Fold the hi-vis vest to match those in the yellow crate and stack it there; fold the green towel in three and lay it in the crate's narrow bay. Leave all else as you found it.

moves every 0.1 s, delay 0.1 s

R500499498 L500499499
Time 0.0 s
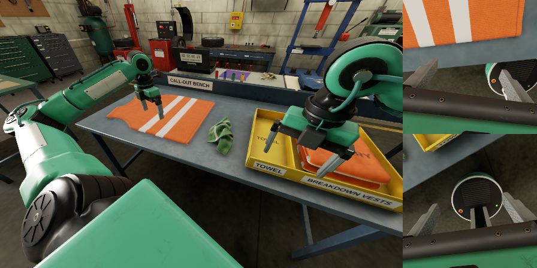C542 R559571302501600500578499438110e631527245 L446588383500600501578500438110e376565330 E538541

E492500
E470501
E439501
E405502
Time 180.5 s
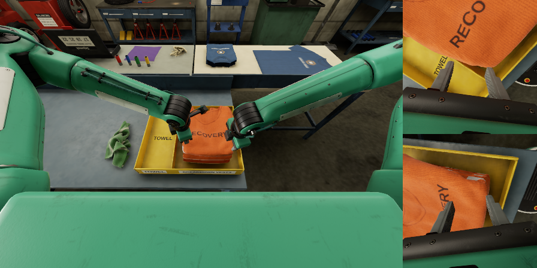C557 R535629324499598521528521406056e616530315 L483627330499597523537522409056e398540324 E500556

R504494510496488498500 L496495521497485496500
R503494511497488498500 L496496521497485497500
R503494511497488498500 L496497522498484497500
R504495510497488498500 L497498522498484497500
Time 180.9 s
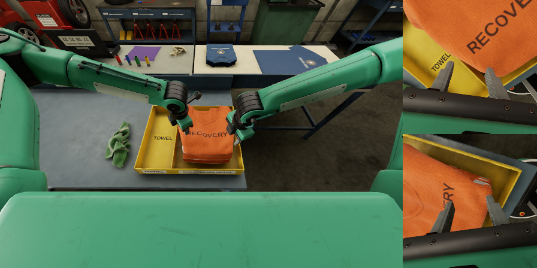C557 R537626328499599516544515412056e618527313 L482624339499598518557515419056e395540322 E500556

R504495509497488498500 L497499522498485498500
R504495510498488499500 L497499523497485498500
R504495511498487499500e502497498 L497499524497484498500
R504496510498487499500 L497499523498484499500
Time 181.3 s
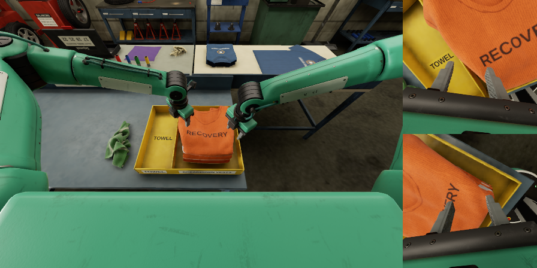C557 R539624333499599511560510420056e620527312 L480624349499599514575510434056e395542323 E500556

R504496510498487499500 L498499523498484499500
R504496509498488499500 L498500524497484498500e507504504
R505495510498488499500 L498500525497484498500e510503505
R505496510498487499500 L497500525498485499500
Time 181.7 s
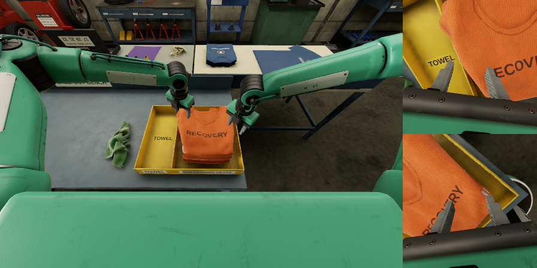C557 R540623338499600508574506433056e621526311 L479624360498600509588506454056e397544324 E500556

R505496510498487499500 L498500524498485499500
R505496510498487499500 L498499526498484498500
R504497510498488499500 L498500526497484498500
R504497509498488499500 L498501525498485499500
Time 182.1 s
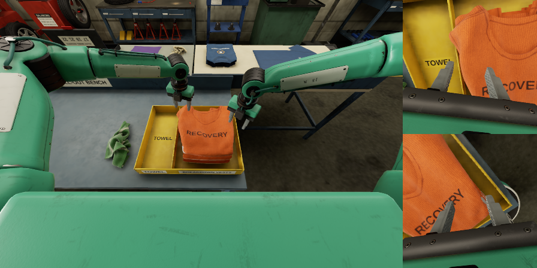C557 R543621342499600504585503448056e622527310 L479625371499600505597503475056e400546326 E500556

R504497508498489499500 L499500523498486499500
R504498507498491499500e498501502 L499499519499488499500e512503506
R503498505499493500500e497500502 L499500514499491499500
R501498503499496500500 L499500508499495500500
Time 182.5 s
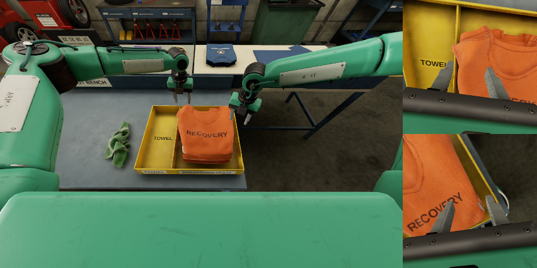C557 R545621346500600501592501462056e622528310 L478625381500600500600500495056e405548328 E500556

L499500502500498500500
hold
L499499499
hold
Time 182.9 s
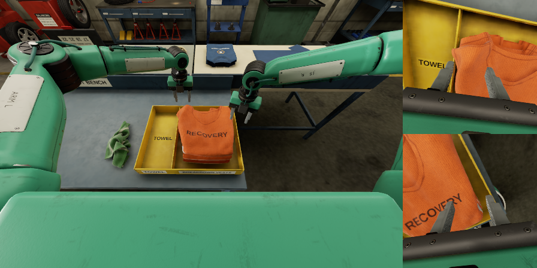C557 R545621347500600500594500465056e622528311 L478626384500600500600500500056e406548328 E500556

hold
L500502499500500500496
L501505500
L501509500
L502511500
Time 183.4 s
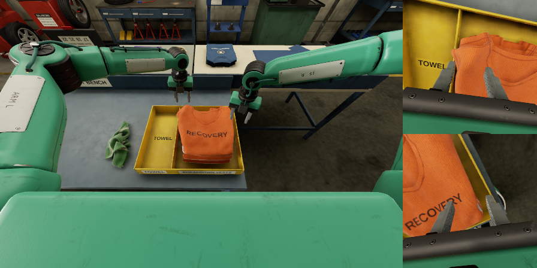C557 R545621347500600500594500465056e622528311 L478627384500600500600500500052e407549329 E500556

L501513500
L501515500
L501516500
L501516499
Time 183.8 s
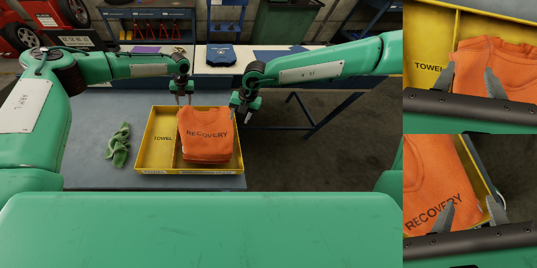C557 R545621347500600500594500465056e622528311 L479633385500600500600500500052e408553329 E500556

L500516499500500499500
L499516499e505508502
L499514499
L500512499
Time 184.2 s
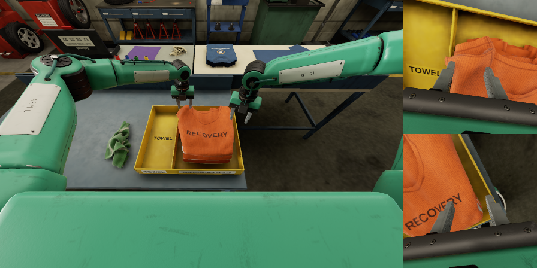C557 R545621347500600500594500465056e622528311 L479640385501600500600499500052e409556329 E500556

L500510499
L499507499
hold
hold
